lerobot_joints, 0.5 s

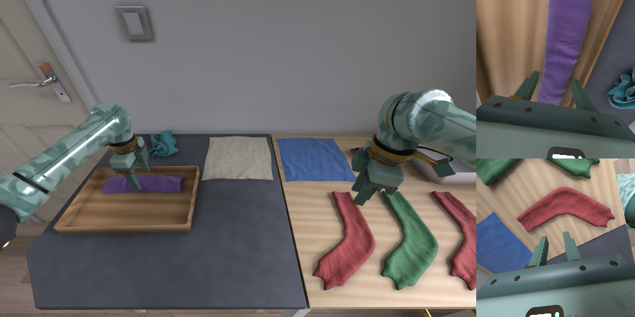R joints 84 58 -66 114 128 -126 26, 473 -286 135, 1 0 -100, -94 33 -1, 30. L joints 72 36 -52 73 104 -124 -22, 605 307 49, 1 0 -100, 100 -1 1, 64. Torso joints 241. Base. Head 0 42. Camera 192 0 501, 74 0 -67, 0 -100 0
{"right_j1.pos": 84.0, "right_j2.pos": 58.5, "right_j3.pos": -66.4, "right_j4.pos": 113.7, "right_j5.pos": 128.1, "right_j6.pos": -125.5, "right_j7.pos": 26.0, "right_grip.pos": 28, "left_j1.pos": 72.3, "left_j2.pos": 36.2, "left_j3.pos": -51.5, "left_j4.pos": 72.5, "left_j5.pos": 104.1, "left_j6.pos": -124.0, "left_j7.pos": -21.5, "left_grip.pos": 58, "t1.pos": 240.6, "forward.pos": 0.0, "left.pos": 0.0, "turn_left.pos": 0.0, "pan.pos": -0.1, "tilt.pos": 42.0}

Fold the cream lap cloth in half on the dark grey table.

{"right_j1.pos": 84.0, "right_j2.pos": 58.5, "right_j3.pos": -66.4, "right_j4.pos": 113.7, "right_j5.pos": 128.1, "right_j6.pos": -125.5, "right_j7.pos": 26.0, "right_grip.pos": 27, "left_j1.pos": 76.7, "left_j2.pos": 37.2, "left_j3.pos": -53.0, "left_j4.pos": 74.2, "left_j5.pos": 110.9, "left_j6.pos": -129.5, "left_j7.pos": -16.3, "left_grip.pos": 58, "t1.pos": 240.5, "forward.pos": 0.0, "left.pos": -0.2, "turn_left.pos": 0.0, "pan.pos": -0.1, "tilt.pos": 42.0}
